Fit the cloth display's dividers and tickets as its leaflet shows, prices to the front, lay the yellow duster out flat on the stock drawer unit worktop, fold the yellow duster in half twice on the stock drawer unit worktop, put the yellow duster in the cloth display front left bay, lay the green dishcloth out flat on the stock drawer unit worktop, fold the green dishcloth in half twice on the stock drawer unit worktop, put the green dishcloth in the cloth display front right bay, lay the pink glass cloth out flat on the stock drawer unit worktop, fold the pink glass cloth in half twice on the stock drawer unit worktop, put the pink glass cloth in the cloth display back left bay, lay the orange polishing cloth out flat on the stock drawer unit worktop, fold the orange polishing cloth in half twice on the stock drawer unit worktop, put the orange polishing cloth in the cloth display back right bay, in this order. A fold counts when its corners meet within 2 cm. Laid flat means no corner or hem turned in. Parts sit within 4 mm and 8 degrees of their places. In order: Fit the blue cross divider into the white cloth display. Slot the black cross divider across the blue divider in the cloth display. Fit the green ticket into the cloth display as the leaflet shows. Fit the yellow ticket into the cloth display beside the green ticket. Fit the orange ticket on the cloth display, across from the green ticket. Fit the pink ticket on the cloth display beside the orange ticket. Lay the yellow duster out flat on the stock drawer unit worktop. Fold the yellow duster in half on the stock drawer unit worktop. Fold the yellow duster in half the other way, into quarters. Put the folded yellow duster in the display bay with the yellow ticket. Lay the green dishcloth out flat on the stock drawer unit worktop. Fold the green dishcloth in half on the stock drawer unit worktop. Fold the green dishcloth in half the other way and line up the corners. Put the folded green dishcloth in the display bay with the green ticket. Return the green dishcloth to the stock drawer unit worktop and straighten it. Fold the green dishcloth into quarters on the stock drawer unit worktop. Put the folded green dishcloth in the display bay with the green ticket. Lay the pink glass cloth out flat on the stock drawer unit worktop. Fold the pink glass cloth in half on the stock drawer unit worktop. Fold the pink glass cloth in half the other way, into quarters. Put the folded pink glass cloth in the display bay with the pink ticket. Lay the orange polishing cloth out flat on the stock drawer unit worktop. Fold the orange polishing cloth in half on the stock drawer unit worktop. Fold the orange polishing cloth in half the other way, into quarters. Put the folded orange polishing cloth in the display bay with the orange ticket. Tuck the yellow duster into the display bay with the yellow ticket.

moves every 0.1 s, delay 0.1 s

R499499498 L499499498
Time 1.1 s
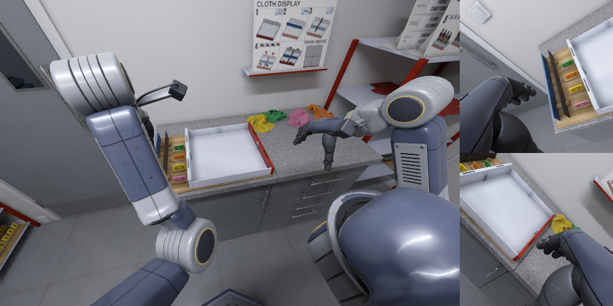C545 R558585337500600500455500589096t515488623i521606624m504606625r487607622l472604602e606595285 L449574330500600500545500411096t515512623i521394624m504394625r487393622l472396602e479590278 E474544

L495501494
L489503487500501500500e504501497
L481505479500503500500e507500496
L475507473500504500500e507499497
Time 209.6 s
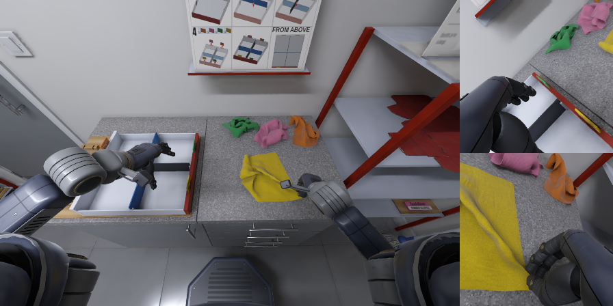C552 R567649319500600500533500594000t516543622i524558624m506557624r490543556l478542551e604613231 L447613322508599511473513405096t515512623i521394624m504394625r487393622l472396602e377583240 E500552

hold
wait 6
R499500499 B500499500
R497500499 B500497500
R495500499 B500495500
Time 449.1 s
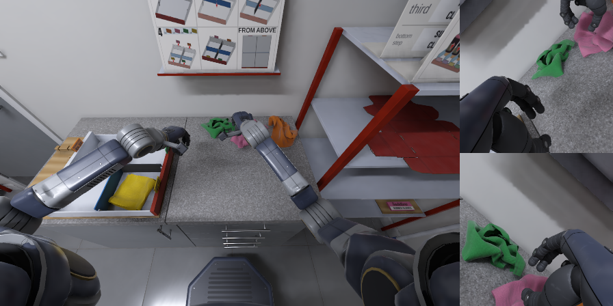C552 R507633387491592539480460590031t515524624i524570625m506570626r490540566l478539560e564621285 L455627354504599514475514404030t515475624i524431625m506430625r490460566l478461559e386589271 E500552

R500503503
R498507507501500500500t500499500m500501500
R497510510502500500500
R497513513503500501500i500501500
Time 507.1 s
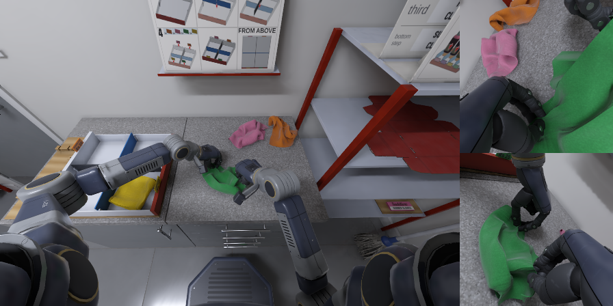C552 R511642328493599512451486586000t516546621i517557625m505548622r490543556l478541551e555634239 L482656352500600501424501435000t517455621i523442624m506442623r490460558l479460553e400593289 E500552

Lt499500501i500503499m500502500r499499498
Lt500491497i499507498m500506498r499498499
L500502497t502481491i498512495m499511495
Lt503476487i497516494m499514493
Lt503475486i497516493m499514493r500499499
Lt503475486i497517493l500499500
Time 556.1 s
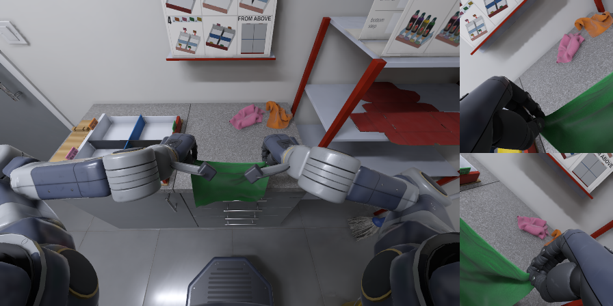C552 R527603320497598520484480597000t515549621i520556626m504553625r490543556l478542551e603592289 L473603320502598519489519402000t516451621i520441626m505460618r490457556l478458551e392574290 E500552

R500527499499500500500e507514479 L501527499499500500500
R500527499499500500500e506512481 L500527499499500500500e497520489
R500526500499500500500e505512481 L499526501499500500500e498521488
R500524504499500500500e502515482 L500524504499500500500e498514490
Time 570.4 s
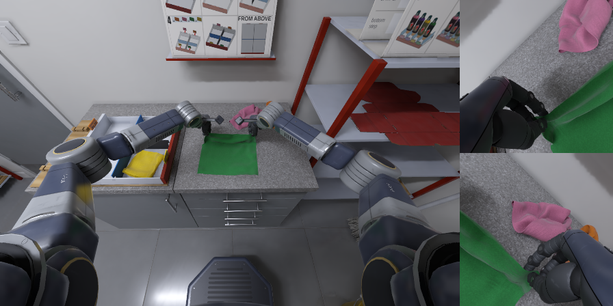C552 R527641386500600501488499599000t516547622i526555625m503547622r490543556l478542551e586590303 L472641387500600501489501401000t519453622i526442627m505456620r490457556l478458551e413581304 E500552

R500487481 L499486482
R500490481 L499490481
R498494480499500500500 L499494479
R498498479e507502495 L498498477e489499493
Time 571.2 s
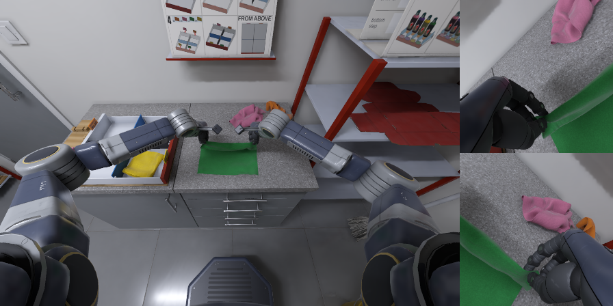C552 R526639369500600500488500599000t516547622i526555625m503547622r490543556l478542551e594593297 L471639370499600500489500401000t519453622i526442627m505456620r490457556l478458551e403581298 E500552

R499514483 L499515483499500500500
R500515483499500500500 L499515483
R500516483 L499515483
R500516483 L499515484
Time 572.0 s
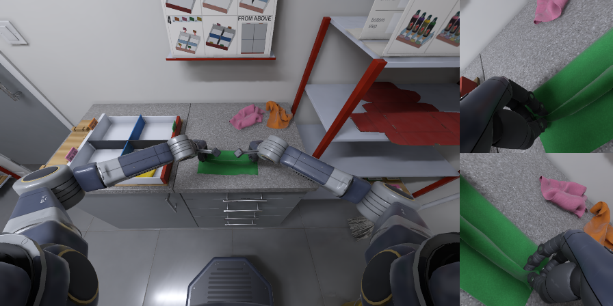C552 R526651356500600499488501599000t516547622i526555625m503547622r490543556l478542551e596601288 L470652357500600500489500401000t519453622i526442627m505456620r490457556l478458551e400589291 E500552

R500507491 L500507491
L500505494
Rm502490494
R500501499
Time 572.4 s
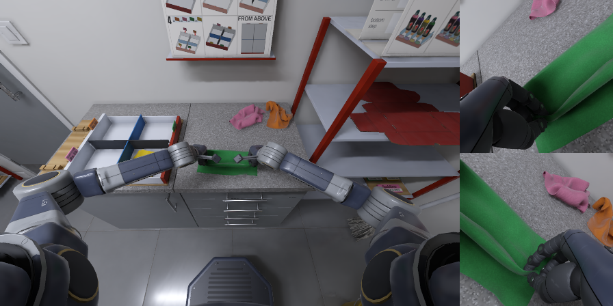C552 R526654354500600499489501599000t517547622i526555625m503548622r490543556l478542551e596604286 L470654355500600500489500401000t519453622i526442627m505456620r490457556l478458551e399591289 E500552

R500501499
hold
Rt502528484m500489494
Ri493483492
hold
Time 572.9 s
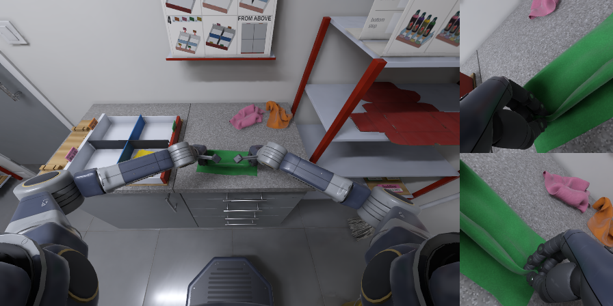C552 R526654354500600499489501599000t518547622i524557626m505548622r490543556l478542551e596604286 L470654355500600499489499401000t519453622i526442627m505456620r490457556l478458551e399591289 E500552

Ri495480491
hold
hold
hold
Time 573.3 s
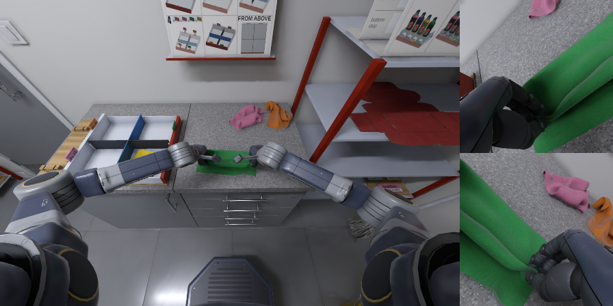C552 R526654354500600499489501599000t521548622i524559626m506544621r490543556l478542551e596604286 L470654355499600499489499401000t519453622i526442627m505456620r490457556l478458551e399591289 E500552

hold
Rm499492495
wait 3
R500499498 L499496499
R500497497 L498493498500501500500
R500497494501500500500 L498494495
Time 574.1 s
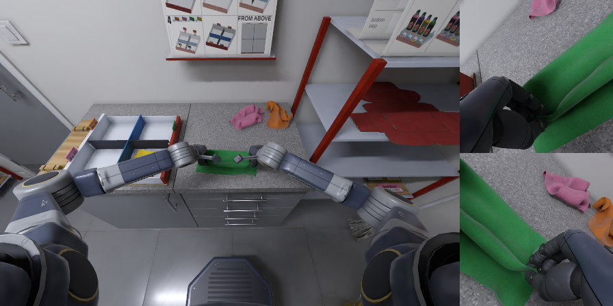C552 R526653353500600499489501599000t521548622i525559626m506544621r490543556l478542551e596604286 L470653354499600499489499401000t519453622i526442627m505456620r490457556l478458551e398591289 E500552

R499498492 L499496493t501473484
R499499491t498519490i496482493m500497498r500499502l500500501 L499498492t499481490i495518492m500502499r500500502l500500501
R500499493t496502499i498492497m500506502r500499504l501498505 L500499492t497498499i497508497m501493503r500501504l501502503
R500499493t494486502i499502499m500516504r500498508 L500500493t496514502i498498498m501484505r500501506l501502507
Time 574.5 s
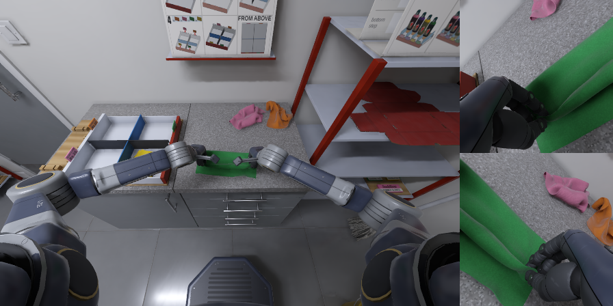C552 R525653351500600500489500599000t521547622i525559626m506545621r490542557l478541552e597605284 L469652352500600499488499401000t520453622i526442627m505455620r490458557l478458552e397591287 E500552

R500500493t494488503i499498499m500514504l501498506 L500500494t495513503i497501499m501486506r500501504
R500500493t493479502i499506499m500521503r500499505 L500499493t494522503i497494499m502478505l500501504
R501500492t498491501i500503500m500507501l500500502 L500499492t496511501i498496499m501487502r500500502l500500502
R501499492t500490500i500510500m500509500l500500501 L500500492t499510500i499489499m501483500
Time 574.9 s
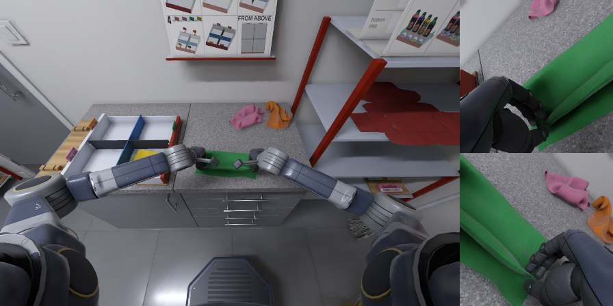C552 R525653348500600500489500599012t515534624i524560625m506561625r490540565l479539558e598605283 L469652350499600499488499401012t515467624i524440626m506439626r490459562l479461558e397591286 E500552

R500499493r500500501 L500500493t501504500i499490499m500488500r500500502l500500501
R500499495i500505500l500500501 L500499495i500491499m500491499r500500502
R500497497m500501500 L500497498i500496500m500497499
R500494499e501494505 L500494499m500500499r500501501e499494503
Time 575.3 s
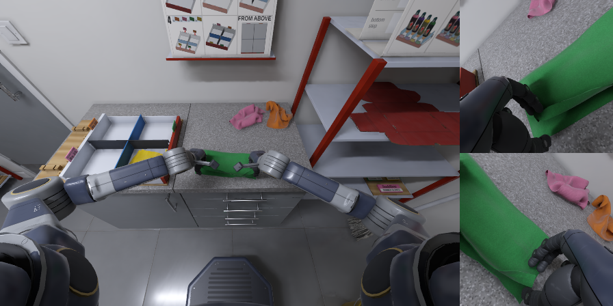C552 R526653346500600500489500599030t515524624i524569625m506570625r490540566l479539559e598606281 L469652347500600499488499401036t515476625i522427624m507422625r490459565l478461559e396592285 E500552

R500490500 L500490499i501501501m500503500
R500486499 L500486499i501502501m500505501r500501501
R499483498 L500482499i501503501m500506501
R499482499 L500481499i500503500m500506500
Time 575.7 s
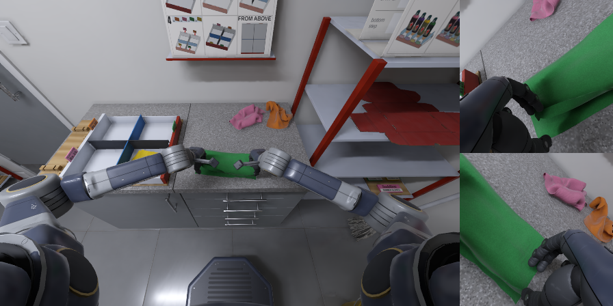C552 R525648346500600500489500599030t515524624i524569625m506570625r490540566l479539560e599603283 L469647347500600499488499401034t515476625i523427625m507425626r490460566l478461559e395589286 E500552

R500483499 L501483498i500503500
R501486499 L501487499
R500490499 L500491499
R500495499
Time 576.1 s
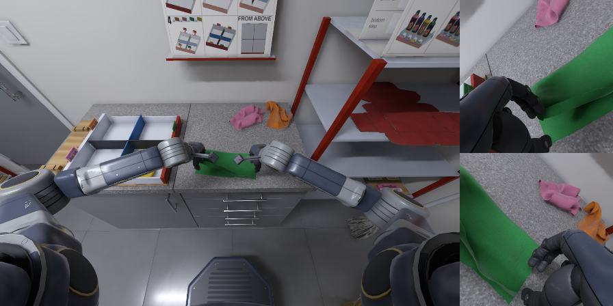C552 R525641346500600500489500599030t515524624i524569625m506570625r490540566l479539560e599602285 L469641347500600499488499401030t515476625i524431625m507430625r490460566l478461559e394586287 E500552

L500498499
hold
L500499499
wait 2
R500500501501500500500t500501500 L500499504502500500500t500499500e501497503
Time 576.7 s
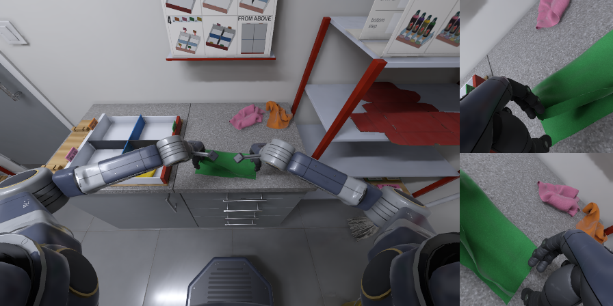C552 R525641346500600500489500599030t515524624i524569625m506570625r490540566l479539560e599602285 L469640347500600499488499401030t515476625i524431625m507430625r490460566l478461559e394586287 E500552

R499500503503500500500t501508498i500497499m500497499r500500499l500500499 L500499511503500500500t500493498i500503499m500503499r500500499
R498501505504500500500t500504500i500497500m500497500r499500500l500500499 L501499517504500499500t500496500i500503500m500504500r501500500
R498501507505500501500t500504500i500496500m500496500r499500500l500501500 L502499521505500499500t500496500i500504500m500505500
R498501508506500501500i500497501m500496501r500500501l500500501e500500499 L502499522506500499500t500498501i500503501m500504501
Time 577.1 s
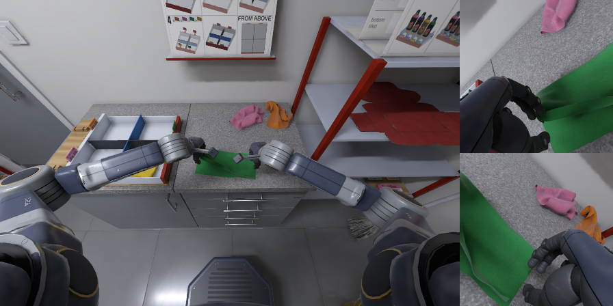C552 R525641348500600504489496599023t515529624i524567625m506567625r490540566l479539559e599602285 L469640353500600504488504401023t515471624i524433625m507433625r490460566l479461559e395586288 E500552

R498501508506500501500t500503500i500495500m500492500r501500500 L501499522506500499500t500496500i500505500m500505500
R498502507506500501500t500503500i500495500m500495500 L501500521506500499500t500496500i500505500m500505500r499500500
R499505506507500500500t500503500i500494500m500495500 L501503520507500499500t500495500i500506500m500506500e506504504
R499508505508500500500t500503500i500495500m500497500 L501508519508499499500t500496500i500505500m500505500e506508501
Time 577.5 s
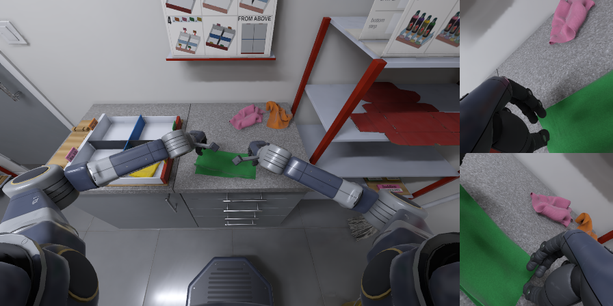C552 R524642352498599513489487598014t515532624i524561625m506560625r490540566l479539560e598603284 L470640363501599513488513402013t515467624i524439626m507439625r490460566l479461559e398587290 E500552

R499510504509500501500t500503500m500497500 L501512517509500499500t500496499i500503499m500503499e506514498
R499509503507500501500t500504500 L501511512508500499500t501486495i499508497m499507496r500499498l500500498e505514497
R499506501505500501500t500506498i499496498m500496498r500500499l500500499 L500508508506500499500t500496499i500502499m500502499r500499500l501500500
Rt501513495i499493497m500493496r500500497l500500497 Lt501492498i499504499m500504499r500500498l501500499
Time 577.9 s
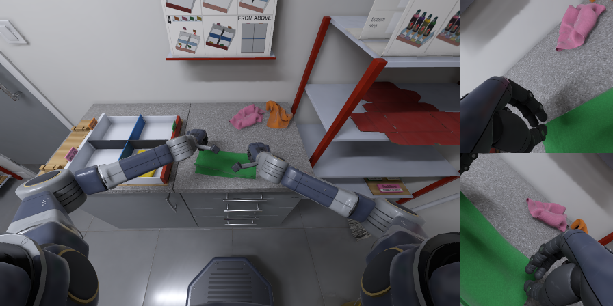C552 R523646354497597525489475596004t516537624i524556625m506556625r490540566l479539560e598608279 L470645371503597525488525404000t516457622i523446624m506446623r490459565l479461558e400592289 E500552

Rt500501500i500499500m500499500r499500500l500500499 Lt501488495i499506498m500506498r500500497l501500497
Rt500504499i500498500m500499500r500500499l500500499 Ll501500497
Rt501511496i499495498m500496498r500501498l500501498 Lt499507502i501496501m500496502r500500502l500500502
R500500499t499496502i500503501m500503501r500500501l500500501 L500500499m500495502r500500502
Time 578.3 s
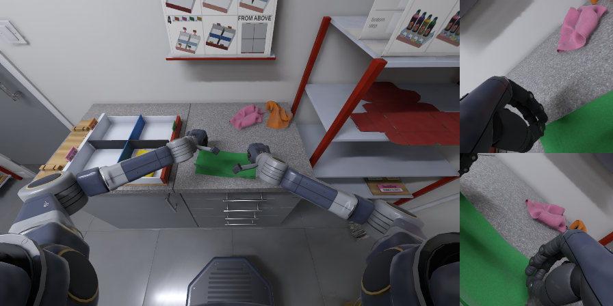C552 R523646354497597525489475596000t516542622i523553624m506553624r490540564l479539558e598608279 L470645372503597525489525404000t516455621i524447624m507448623r490460563l479461556e400593289 E500552

R500502499 L500502498r500500502
R500505498501500500500r500500502l500500502 L500505497i500499501r500500501
R500508496t500497501m500502501r500500501 L500508496501500500500
R499509495501500500500 L500510494
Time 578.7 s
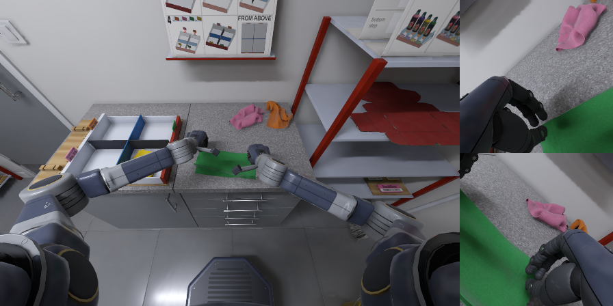C552 R523649354497597526489474596004t515537624i523556625m506556625r490540566l478539559e598609278 L470647371503597526489526404004t515463624i524443626m507443625r490460566l479461560e400595288 E500552

R499508495501500500500 L500510493501500500500
R500506495502500500500 L500508491502500500500
R500504494 L500505488
R499501493 L499502487501500500500
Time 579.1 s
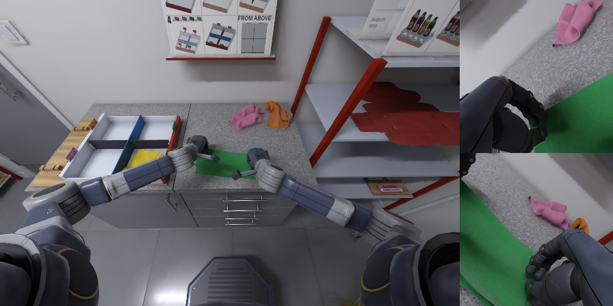C552 R523651352497596528489472595005t515537624i523556625m506557625r490540566l478539559e597611275 L470651368503596528489528405004t515463624i524443626m507443625r490460566l479461560e400598285 E500552

R500500493501500500500 L499501486501500500500
R500501492502500500500 L499501486501500500500e497503492
R500501492 L500500486502500500500e497503492
R500501493501500501500 L500500486
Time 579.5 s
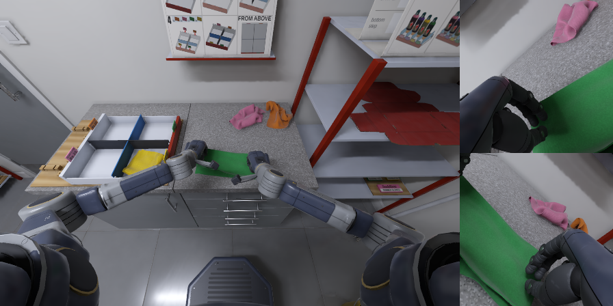C552 R523652349497595530489470595005t515537624i523556625m506557625r490540566l478539559e598613272 L470652362503595530489530405004t515463624i524443626m507443625r490460566l479461560e398601279 E500552

R500500493502500501500 L499501486501500500500
R500500492502500500500 L499501486501500500500
R500501492502500500500 L498500486502500500500
R499501492502500500500 L499501487502500500500
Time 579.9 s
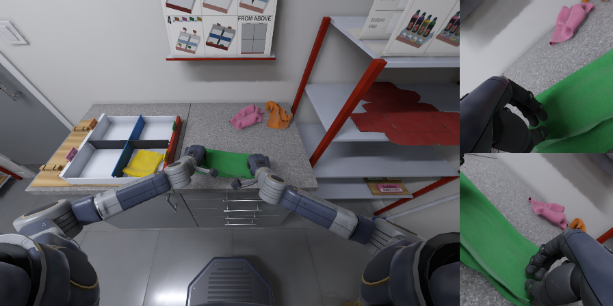C552 R523653347496595532489467594005t515537625i523556625m506557625r490540566l478539559e598614269 L469652356503595532489532406004t515463624i524443626m507443625r490460566l479461560e397604274 E500552

R499500493 L500500489502500499500
R500500495501500500500 L499500492
hold
L501500498
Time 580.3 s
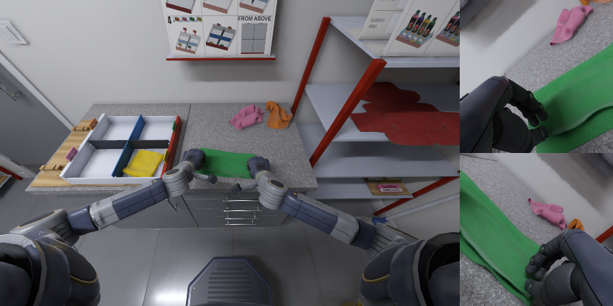C552 R523653345496594534489466593005t515537625i523556625m506557625r490540566l478539559e598614267 L469652353504594534489534407004t515463624i524443626m507443625r490460566l479461560e396605271 E500552

R500500499
L500499499
Lt500501501i500499500m500499500
L500496500498500501500
L500492502496500501500t500504500i500497500m500497500
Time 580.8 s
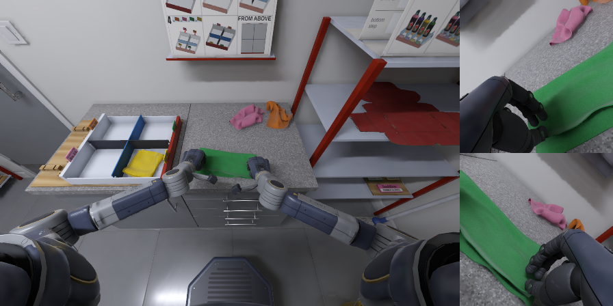C552 R522653345496594534489466593005t515537625i523556625m506557625r490540566l478539559e598614267 L469652353504594533489534406005t515463624i524443626m507443625r490460566l479461560e396605270 E500552

L500489504494500501500m500497500
L500487504492500501500i500497500m500497500e498480521
L501487503491500501500t500506500i500494500m500494500e499478523
L501487502490500501500t500504500i500496500m500496500
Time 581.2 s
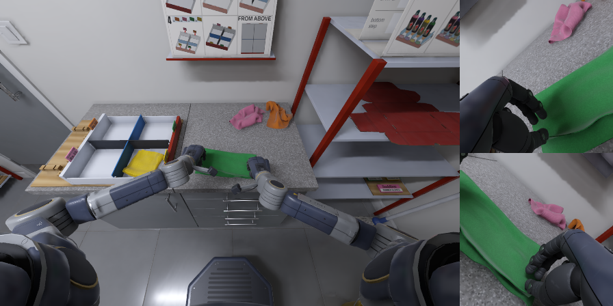C552 R522653345496594534489466593005t515537625i523556625m506557625r490540566l478539559e598615267 L469648354502597523488523403012t515467624i524440626m507439625r490460566l479461560e395597280 E500552

L500488501490500501500t500508500i500492500m500492500
L500488501490500501500t500504500i500497500m500497500
L500491501492500501500t501507500i500493500m500493500
L500494501495500501500
